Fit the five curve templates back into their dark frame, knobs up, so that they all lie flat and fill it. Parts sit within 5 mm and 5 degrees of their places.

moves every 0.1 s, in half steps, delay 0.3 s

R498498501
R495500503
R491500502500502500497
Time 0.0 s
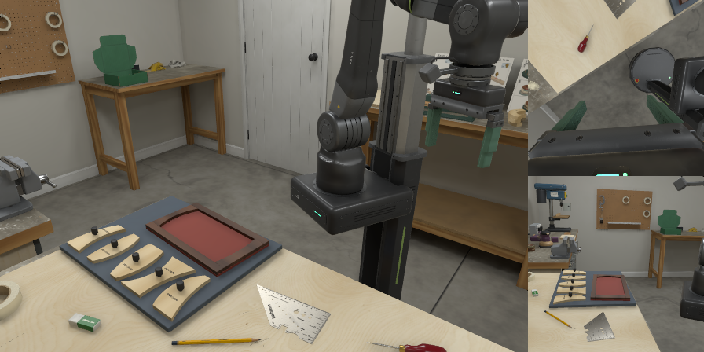C524 R588567422500600500459500591110e566482508

R476498504500504500500
R457498507500508500492
R433500510500512500500
R410502512500518500495
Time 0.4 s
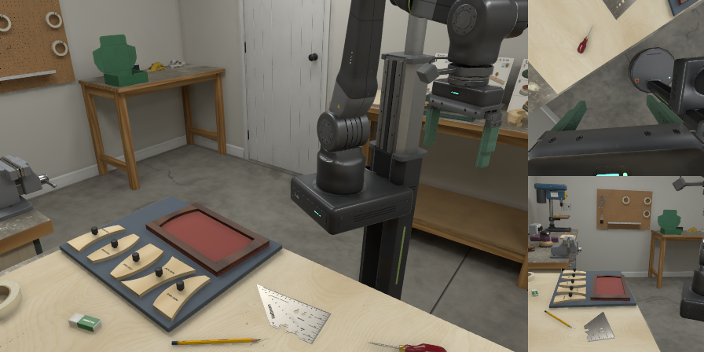C524 R586567422500600500460500592108e566482508

R395506514500520500500
R387510514500522500494
R384516516500522500500
R384520516500522502495
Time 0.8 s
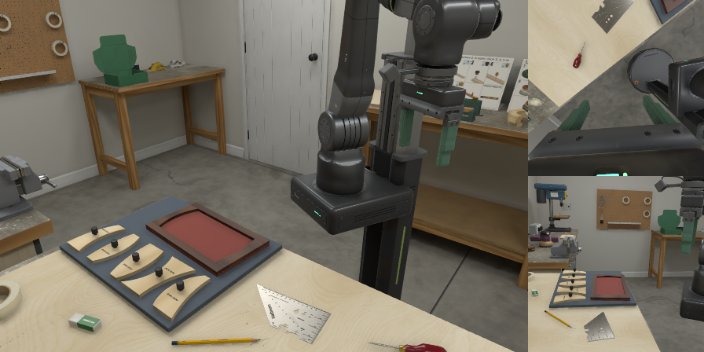C524 R570567424500600500470500595097e562481512

R384528516500522502500
R384536516500522502494
R384542516500522502500
R384548516500522502495
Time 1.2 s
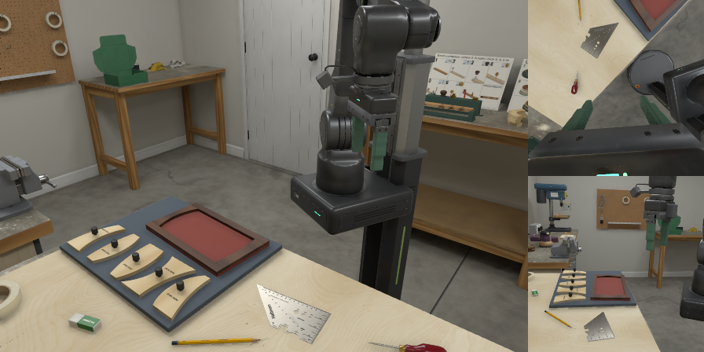C524 R545571427501600500486500599086e557481513

R385554514500522502500
R385558514500522502495
R384564516500522502500
R382568515500522502494
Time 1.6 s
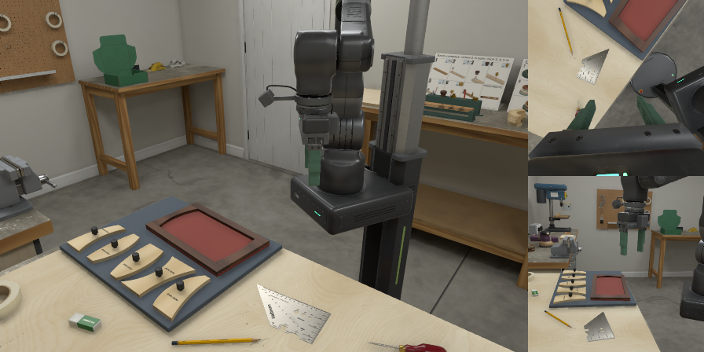C524 R523580430501600500501500600075e552482508

R383570513501522502500
R385570514501522502495
R386570516500524502500
R384566516500524502494
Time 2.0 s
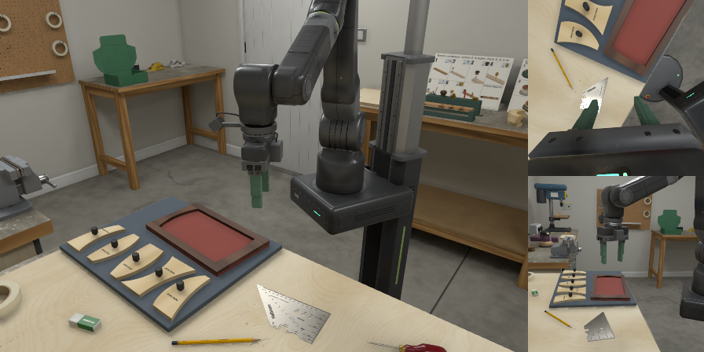C524 R494596434501600500520500598064e542485497

R385562514500522502500
R385560514500522502495
R386554516500522502500
R387546514500522502495
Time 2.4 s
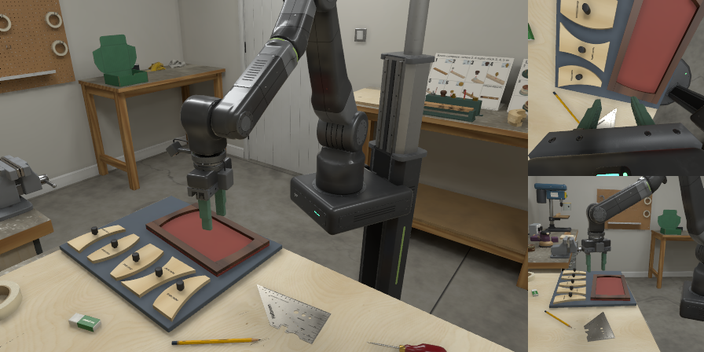C524 R468611437501600500538499593053e525494486

R389538515500522502500
R395534514500520502497
R410526512500516502500
R432520509500514502500
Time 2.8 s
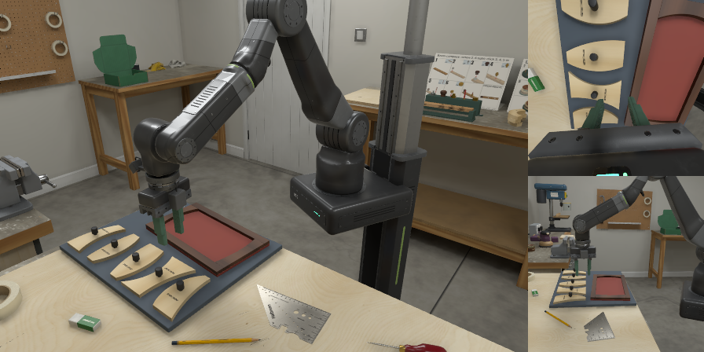C524 R443622440501600500553499585043e507505479

R457512506500510502500
R479508503
R491504502
hold
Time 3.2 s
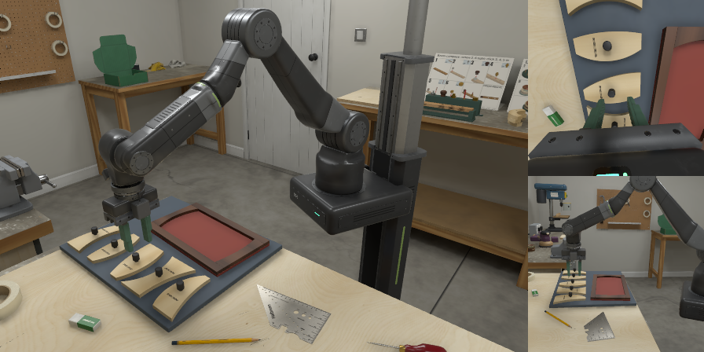C524 R426628442500600500562500578040e494516478

hold
hold
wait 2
R503496503
hold
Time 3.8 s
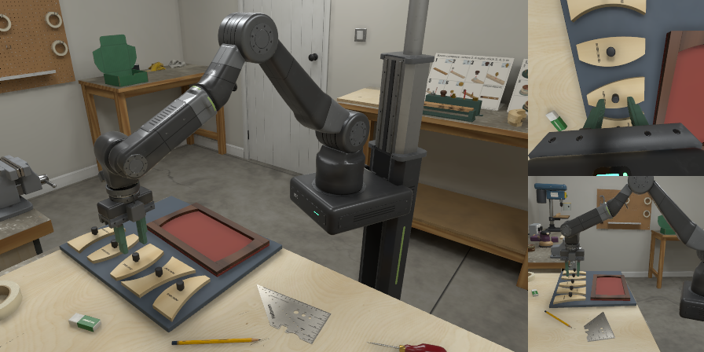C524 R423629442500600500563500577040e492518477

hold
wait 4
R502502500
R502506500500500500493
R502516499
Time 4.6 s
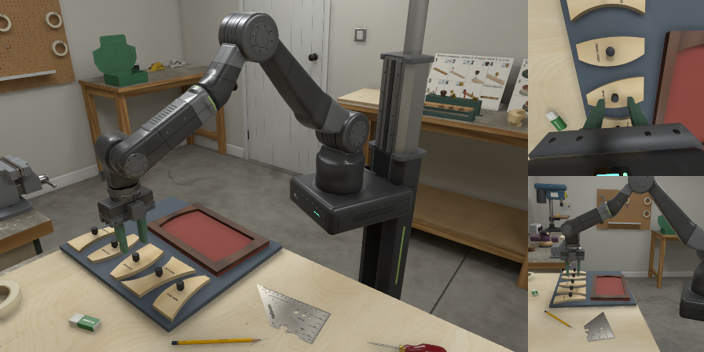C524 R423629442500600500563500577040e492518477

R500524498500502500488
R500528498
R500526500498500500497
R501518502
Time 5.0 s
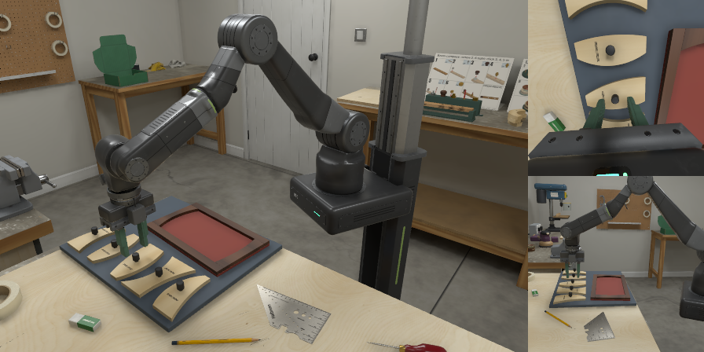C524 R424632442500600500563500577039e491519477

R501508502
hold
hold
R502498500500500500473
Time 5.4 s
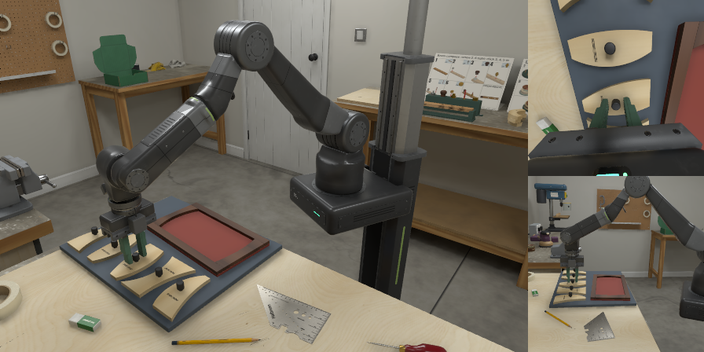C524 R423637442500600500564500577027e489522475

hold
R501500502
hold
hold
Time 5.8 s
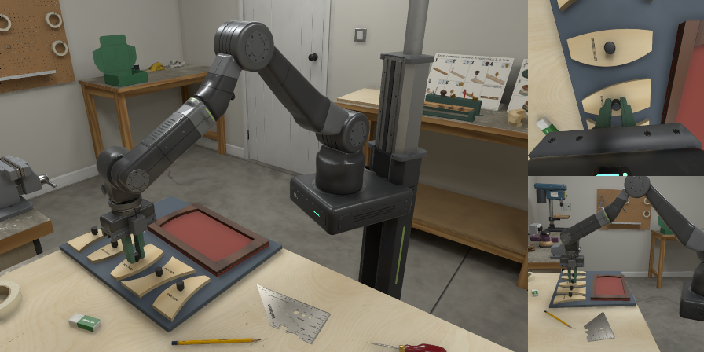C524 R423637441500600500564500577014e489522475

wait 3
R501496502
R501490502
R500476502
R501464502500498502500
R505456505500490500500
R507456512500480500500
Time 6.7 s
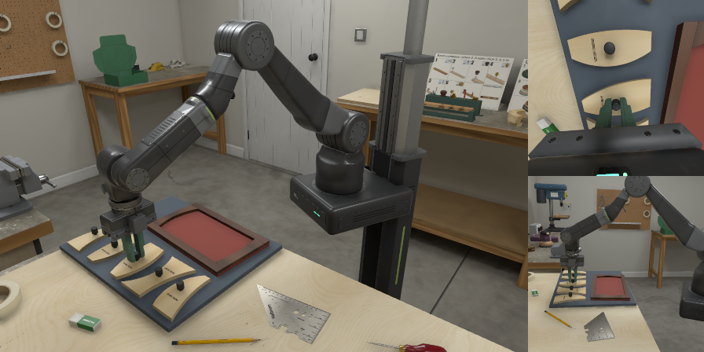C524 R423636442500600500564500577014e490522475

R509466523500460500500
R514478533500440500500
R518488542500422500500
R521494549502410500500
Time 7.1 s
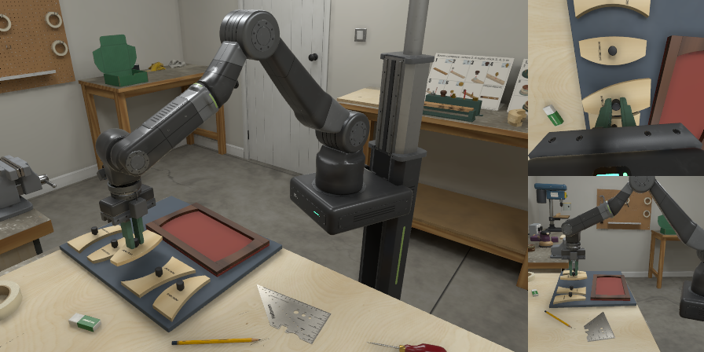C524 R424627443500600500554500584014e493517478

R522498551502404500500
R522500551500402500500
R521500553500400498500
R521498553500400500500
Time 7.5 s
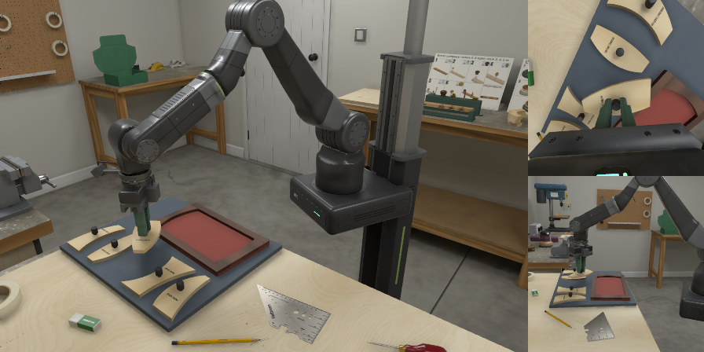C524 R427625451500600500504500600014e495511483

R522498551500402500500
R524498552502400500500
R524498552502400500500
R522498551500402500500
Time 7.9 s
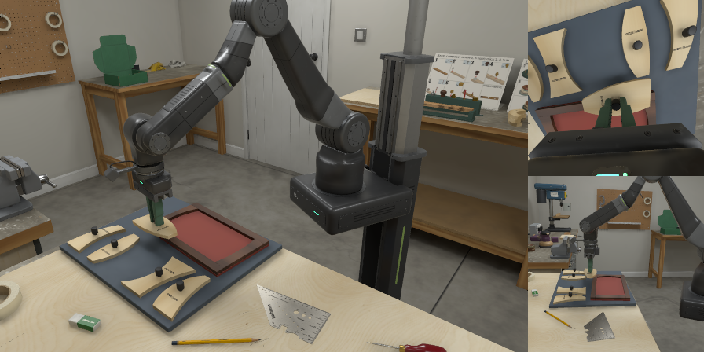C524 R433625464500600499427500568014e498506489

R522498551500402500500
R522498551500402500500
R521500547500408500500
R516504541500420500500
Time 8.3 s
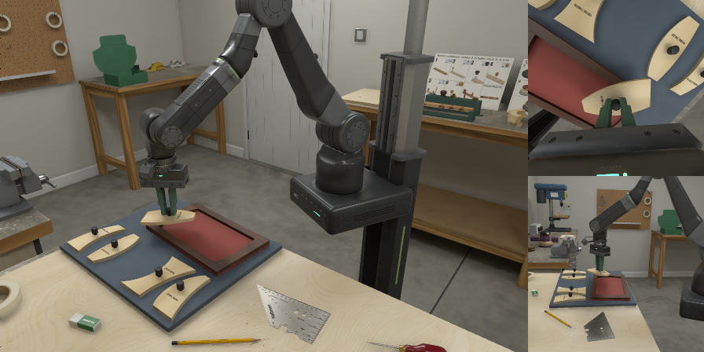C524 R437625475500600500400500499014e500502495

R513512530502442500500
R511518521502462500500
R505522512500478500500
R503524505
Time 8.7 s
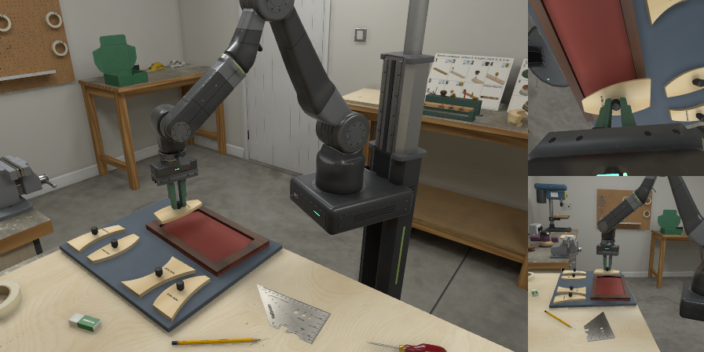C524 R441626484500600500418500443014e502499500

R502516500
R502506500
R502500500
R502500500
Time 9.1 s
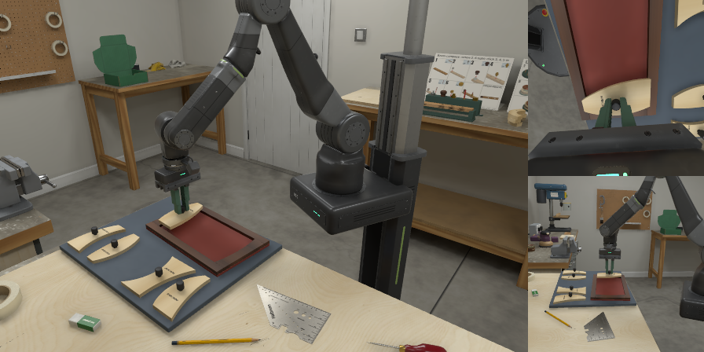C524 R442631487500600500430500428014e500500499

hold
R502498500500498500500
hold
hold
hold
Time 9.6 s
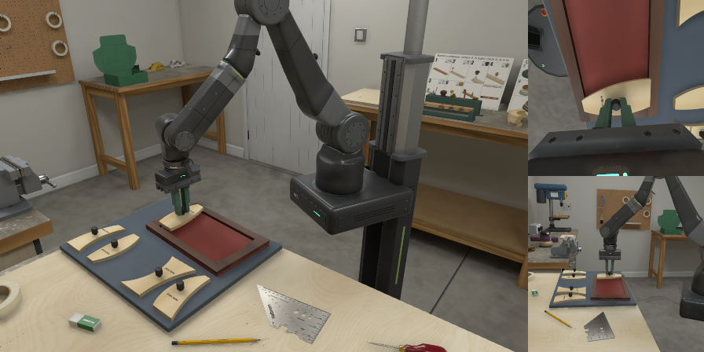C524 R442632487500600500430500428014e499501499

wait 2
R500502500
R500504500500502502500
R502508500
R502512500
R501512502
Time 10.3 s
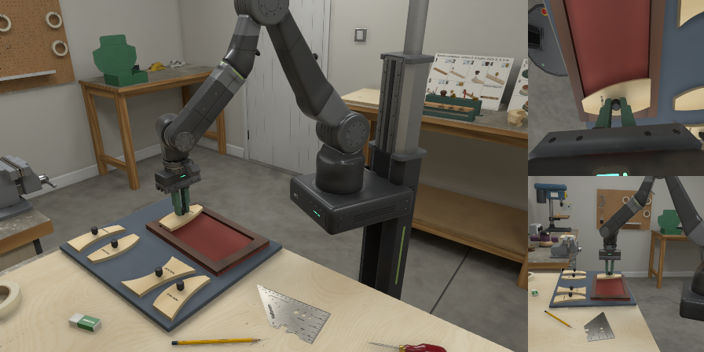C524 R442632487500600500431500428014e499501499

R500510502
R500506502
R501502502500500500513
hold
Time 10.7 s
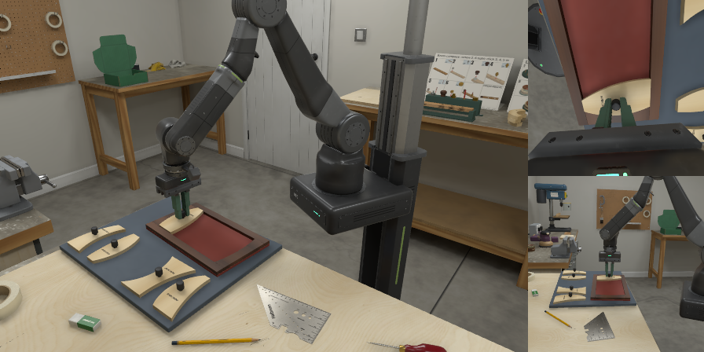C524 R442635487500600500430500428014e497502498

hold
hold
hold
hold
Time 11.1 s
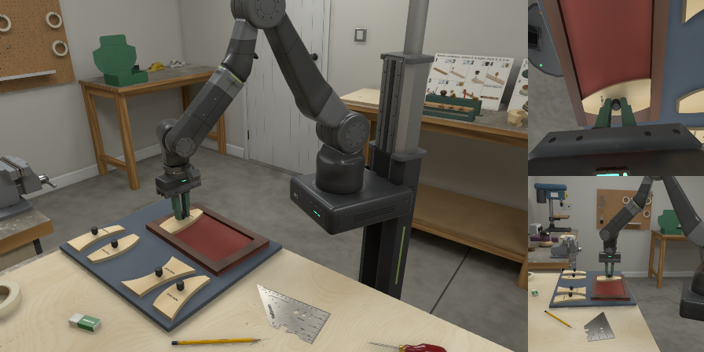C524 R442635487500600500430500428016e497503498

R500494500
R500488500
R502476499
R503466495
R507464481500498500500
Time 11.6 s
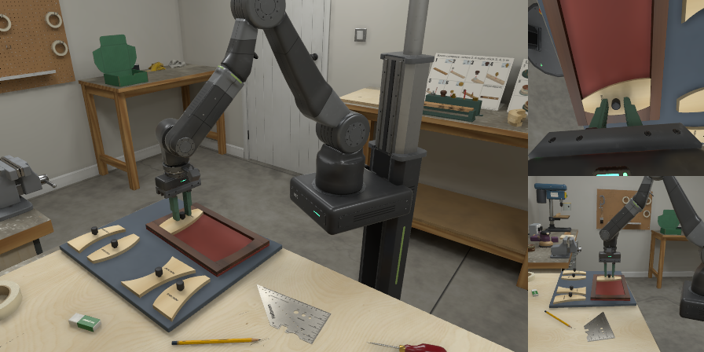C524 R442635487500600500430500428027e497503498

R508468463
R513480435500498500500
R516490413500498500503
R521496396500496500500
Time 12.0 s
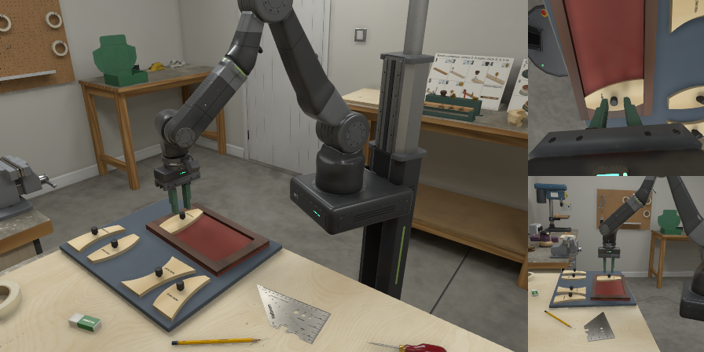C524 R442629485499600500431500428027e501500499

R523498388500496500504
R524498384498496500500
R524498384498496500505
R523500386500496500500
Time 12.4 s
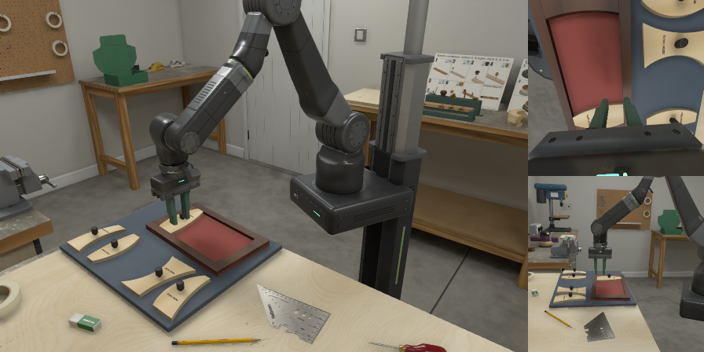C524 R446626463500600501432500426027e505501491

R521500388498496500500
R519504393498496500500
R518508406
R515512427498498500500
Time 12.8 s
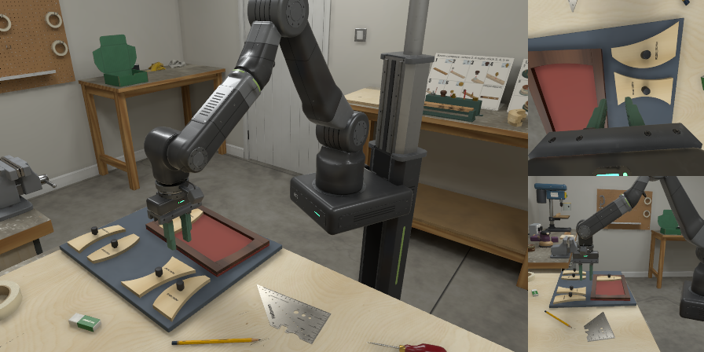C524 R451626437500600501435500424032e508505478

R510516453
R506512477
R502506492
hold
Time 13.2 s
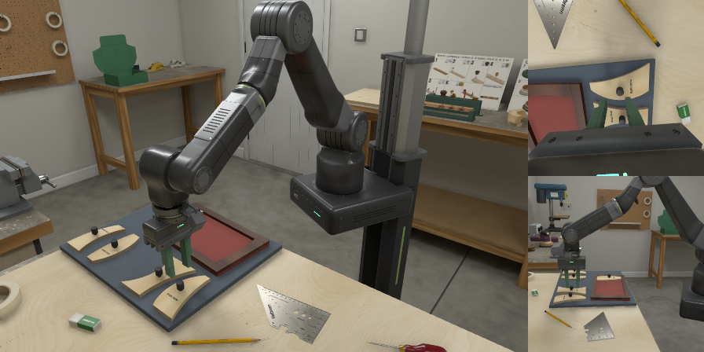C524 R454629418500600500436500423032e510513467

hold
R501498502
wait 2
R501504502
R501510502500500500496
R501522502
